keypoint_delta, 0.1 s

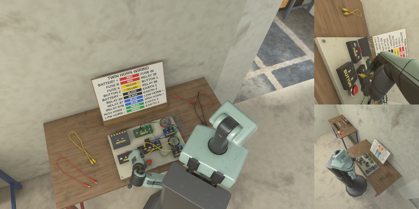R -48 1489 598, 44 81 40, -60 -7 80, 0, tips 23 43 128, 25 65 131, 8 54 76, -13 52 67. Base. Camera 1574, 2 83 56, 100 -3 0

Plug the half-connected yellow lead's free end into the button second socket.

R500508500499501500499501500t501505498i502493496m500500500r500500500 B500500500
